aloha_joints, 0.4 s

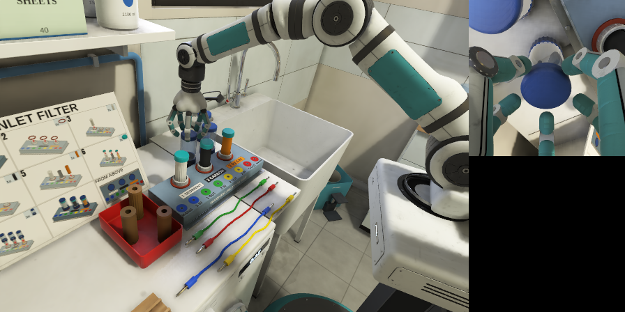R joints 11 52 68 0 60 -90, 721 -130 126, -1 0 -100, 20 98 0, 61, tips 0 -38 146, 36 -12 147, 22 31 147, -23 31 146, -36 -12 146. Torso joints 746. Base. Camera 350 576 599, 23 -79 -57, -92 -36 14
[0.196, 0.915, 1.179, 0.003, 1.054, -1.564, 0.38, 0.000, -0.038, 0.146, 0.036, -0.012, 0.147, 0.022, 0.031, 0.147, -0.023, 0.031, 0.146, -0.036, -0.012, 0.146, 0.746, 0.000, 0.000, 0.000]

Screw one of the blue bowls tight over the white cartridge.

[0.197, 0.928, 1.182, 0.003, 1.036, -1.565, 0.16, 0.000, -0.022, 0.142, 0.015, -0.005, 0.140, 0.010, 0.013, 0.140, -0.009, 0.013, 0.140, -0.016, -0.005, 0.140, 0.746, 0.000, 0.000, 0.000]
